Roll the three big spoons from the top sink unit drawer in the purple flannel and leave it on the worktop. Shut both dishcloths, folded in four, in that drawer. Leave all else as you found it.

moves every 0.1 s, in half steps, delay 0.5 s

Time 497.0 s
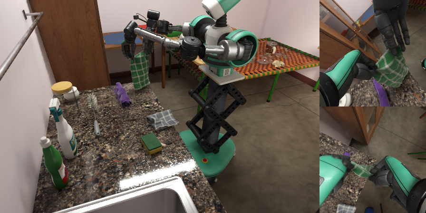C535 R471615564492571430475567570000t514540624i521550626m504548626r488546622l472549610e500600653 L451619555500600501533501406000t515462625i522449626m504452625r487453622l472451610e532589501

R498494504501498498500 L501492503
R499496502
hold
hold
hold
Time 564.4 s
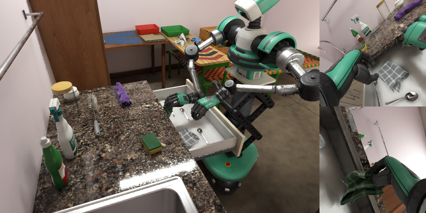C535 R505677501409541498469428438000t515549620i523560627m504557626r487549622l472551609e549628589 L543666464468594489589534531029t515475624i521431625m504432625r488431622l472429609e651606433

hold
R500500500
R499500502
R497506510502498501500
R493510519504498502500e499508520
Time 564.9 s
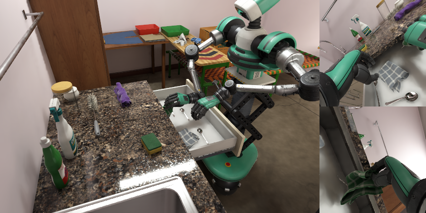C535 R505677501409541498469428438000t515549620i523560627m504557626r487549622l472551609e549628589 L543666464468594489589534531029t515475624i521431625m504432625r488431622l472429609e651606433

R492514521504498502500e500514522
R495514513504498502500e504516515
R504516497503500499500
R508514484
R513516478502504496500
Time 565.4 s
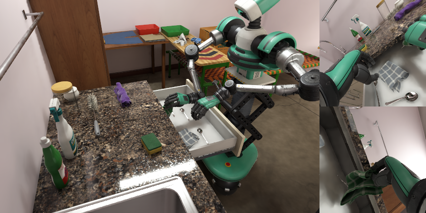C535 R505677502409541498469428437000t515549620i523560627m504557626r487549622l472551609e549628590 L543666464468594489589534531029t515475624i521431625m504432625r488431622l472429609e651606433

R516516477503506495500
R517514479503508490500
R519512480502508487500
R521510481500508487500
R521510486501510485500
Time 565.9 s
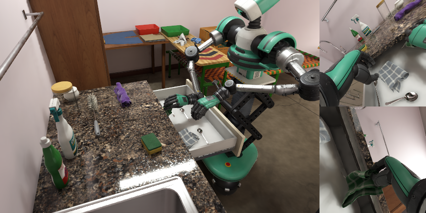C535 R504681503409541498470430435000t515549620i523560627m504557626r487549622l472551609e550632592 L543666464468594489589534531029t515475624i521431625m504432625r488431622l472429609e651606433

R523510489499510484500
R526508493497510483500
R527510496496510482500
R524508496496508482500
R514504498496506489500
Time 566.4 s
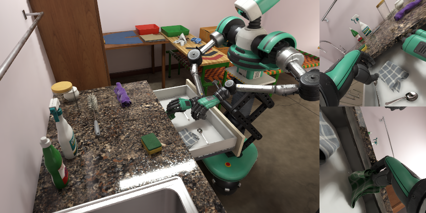C535 R508685498412548505461434436000t515549620i523560627m504557626r487549622l472551609e555635585 L543666464468594489589534531029t515475624i521431625m504432625r488431622l472429609e651606433

R507502499
hold
hold
hold
hold
